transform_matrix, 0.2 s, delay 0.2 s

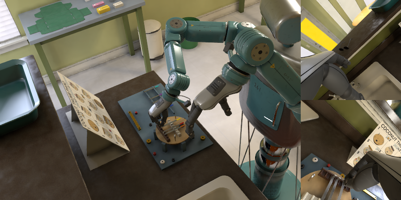R 543 -162 122, 1 -1 -100, 99 -15 1, 0, tips 15 38 125, 17 49 125, 7 44 63. L 564 240 525, 0 0 -100, -100 0 0, 96, tips 15 12 123, 21 -106 124, 4 -106 125. Base. Camera 876 701 1137, -25 -69 -68, -89 44 -13
right matrix: 0.154 0.988 0.007 0.543 0.988 -0.154 -0.006 -0.162 -0.004 0.008 -1.000 0.122; gripper: 0.000; thumb: 0.015 0.038 0.125; index: 0.017 0.049 0.125; middle: 0.007 0.044 0.063
left matrix: -0.001 -1.000 -0.002 0.564 -1.000 0.001 -0.001 0.240 0.001 0.002 -1.000 0.525; gripper: 0.096; thumb: 0.015 0.012 0.123; index: 0.021 -0.106 0.124; middle: 0.004 -0.106 0.125
base: 0.000 0.000 0.000

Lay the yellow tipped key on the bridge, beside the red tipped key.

right matrix: 0.216 0.976 -0.006 0.545 0.976 -0.215 0.012 -0.163 0.011 -0.008 -1.000 0.115; thumb: 0.018 0.051 0.120; index: 0.018 0.045 0.123; middle: 0.007 0.045 0.063
left matrix: 0.000 -1.000 -0.002 0.564 -1.000 0.000 -0.001 0.240 0.001 0.002 -1.000 0.525
